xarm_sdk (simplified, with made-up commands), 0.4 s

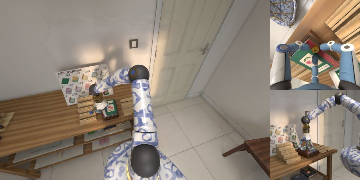R 529 -25 885, 0 -1 -100, 99 -15 0, 33, tips 0 -24 133, 22 11 132, -21 12 133. Base. Camera 3 98 1602, 55 -46 -70, -65 -76 0
arm.set_servo_cartesian([529.0, -24.9, 884.8, 179.7, 0.3, 81.1])
arm.set_gripper_position(195)
arm.move_thumb(0.0, -24.1, 132.8)
arm.move_index(21.6, 11.4, 132.5)
arm.move_middle(-21.1, 12.3, 132.8)
base.move(0.0, 0.0, 0.0)

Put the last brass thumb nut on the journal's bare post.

arm.set_servo_cartesian([510.6, -55.1, 900.8, 179.7, 0.3, 78.8])
arm.set_gripper_position(196)
arm.move_thumb(0.0, -24.0, 132.8)
arm.move_index(20.6, 12.4, 132.5)
arm.move_middle(-21.0, 12.5, 132.1)
base.move(0.0, 0.1, 0.0)
